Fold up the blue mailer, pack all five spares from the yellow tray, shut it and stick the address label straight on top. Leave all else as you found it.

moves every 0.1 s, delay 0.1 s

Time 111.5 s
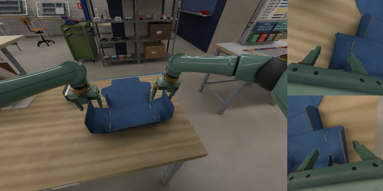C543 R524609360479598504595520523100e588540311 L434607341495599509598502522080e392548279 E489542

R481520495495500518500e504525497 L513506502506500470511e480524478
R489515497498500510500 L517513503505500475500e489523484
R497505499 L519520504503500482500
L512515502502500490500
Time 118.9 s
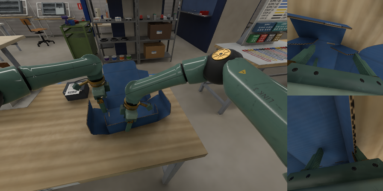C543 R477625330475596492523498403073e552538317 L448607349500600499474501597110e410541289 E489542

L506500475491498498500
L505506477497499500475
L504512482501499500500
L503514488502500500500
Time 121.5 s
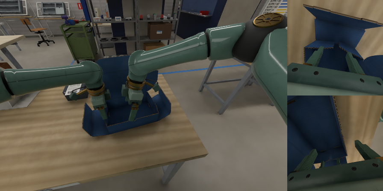C543 R483598330476597492523498403110e563520313 L452608335501600498472502596065e403539285 E489542

R533485524511473505500e534507497
R529493519513469505500e531511496
R526497515513468505500e531516496
R525499514513467506500e530518495
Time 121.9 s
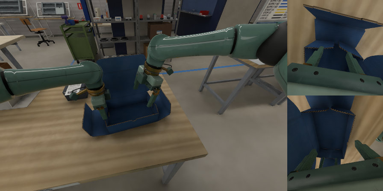C543 R499588342471596496557514419110e578523311 L452608335501600498472502596065e402539285 E489542

R525499514514467506500
R525499513514468506500
R524500512513468506500
R524500513513467506500
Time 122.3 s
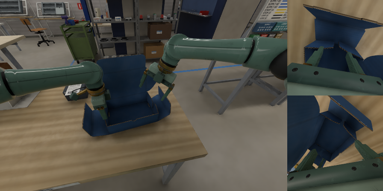C543 R510588348463593499586534461110e591531309 L452608335501600498472502596065e403539285 E489542

R525502513514467506500
R526507513513469506500
R526524511510477504500e514520493
R523538509506487503500e510521495
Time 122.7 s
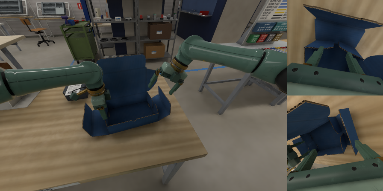C543 R521589354455589497588545514110e599540306 L452608335501600498472502596065e402539285 E489542

R514528505502494501500
hold
hold
hold
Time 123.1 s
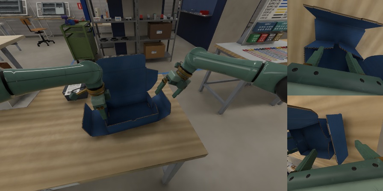C543 R527599356454588496585546527110e601546304 L452608335501600498472502596065e402539285 E489542

hold
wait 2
R499500501
hold
hold
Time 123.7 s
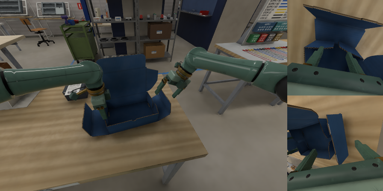C543 R527599356454589496585545527110e601546304 L452608335501600498472502596065e402539285 E489542

hold
R494511499500500501500
R488523499
R485527498500500501500
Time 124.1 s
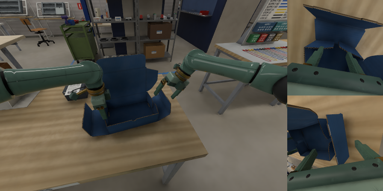C543 R525602356453588496585546527110e600547305 L452608335501600498472502596065e402539285 E489542

R484526498
R483521497
R483515496500501501500
R487507497
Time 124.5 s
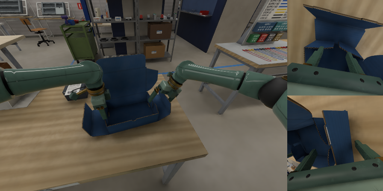C543 R518613355452588496584547527110e596553307 L452608335501600498472502596065e402539285 E489542

R492499498501500500500
R494495499502500497500
R493494498504501494500e494487504
R488492496507501490500
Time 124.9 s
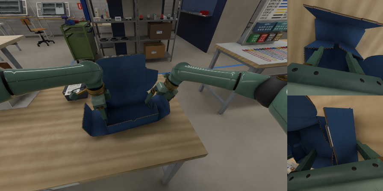C543 R515613354455589498586544527110e594553308 L452608335501600498472502596065e402539285 E489542

R482489495509502487500
R477487497510504494500
R476485499510504505500
R482486501506503516500
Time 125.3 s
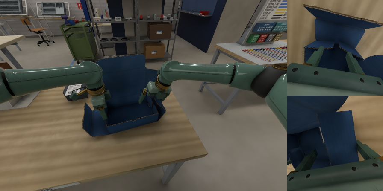C543 R508609353466593511591530528110e589546311 L452608335501600498472502596065e403539285 E489542

R488487502502503523500
R493487503499504526500
R496490503498503525474
R502499504499502516500
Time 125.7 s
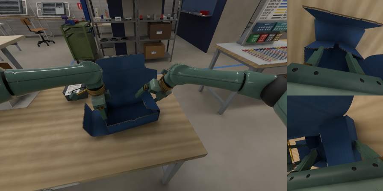C543 R502602353438576517578558524110e596552307 L452608335501600498472502596065e402539285 E489542

R508507505500501506460
R510511505
R508512504500500499500e503502498
R505512502502500492497e496495504
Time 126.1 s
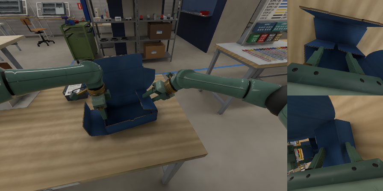C543 R505605355431570518573565523059e601557303 L452608335501600498472503596065e403539285 E489542

R501511500504500486491e489489509
R499512500506500483500
R499514500506500482490
R501514501506500481500
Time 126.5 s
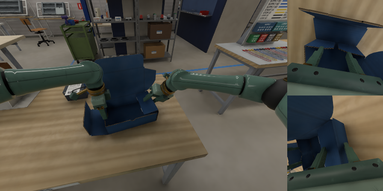C543 R506610356447582523584547527041e598553306 L452608335501600498472503596065e403539285 E489542

R503514501505500481488
R504513501505500482500
R504513501505500482490
R506511502506501481487
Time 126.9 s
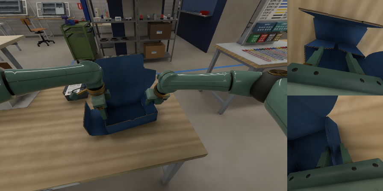C543 R507615356467590529592524530029e589550310 L452608335501600498472503596065e403539285 E489542

R507512503505501482500
R506511503503500489500
R505506502
hold
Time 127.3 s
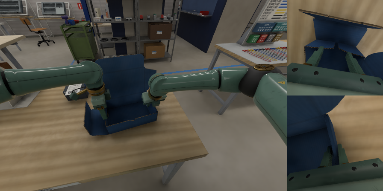C543 R509618357488592536595500530017e581547314 L452608335501600498472503596065e403539286 E489542

hold
hold
R502502503503500500500 L500478499500502500500
R501503505507499502500 L499454499502506499510
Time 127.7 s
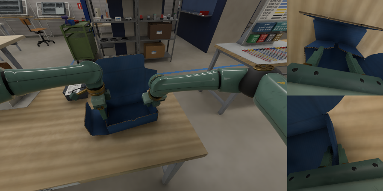C543 R509619357488592537595500530017e581548314 L452607335501600497472503596065e403539285 E489542

R500502505509498502500 L495455498508517497500
R500501505508498502492 L491473497513528495507
R499501503505499501500 L489485497515533494500
L489492497516534494508e467515475
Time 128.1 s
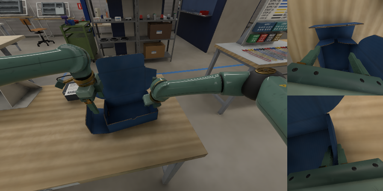C543 R509619359485588546595500533014e583550313 L450592334506599508496492600083e395533280 E489542

L490495496516534494500
R500501500501500500496 L490496495516534494508
L490497494517534494500
R500501500500500500497 L489499494517534494508
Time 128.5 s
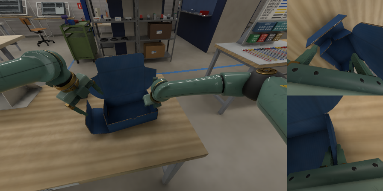C543 R509619359484587547594500533011e584550312 L445589332526593526549464580099e381541268 E489542

L489501493516534494500
L488506492515532494503
L485522492512525495500
L483535492509517497500
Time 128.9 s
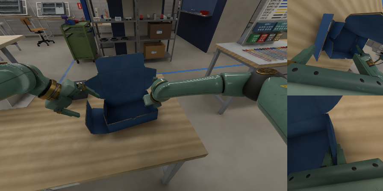C543 R509619359484587547595500533010e584550312 L440590329545584530573446542110e372551255 E489542

L488526494
L496509498501502500500
hold
L501500500500500500500
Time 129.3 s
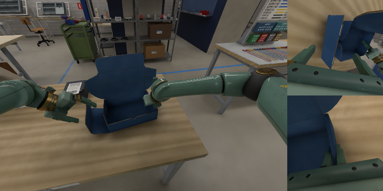C543 R509619359484587547595500533010e584550312 L435600327552580529577441526110e370557249 E489542

L500499499
hold
hold
L500500500
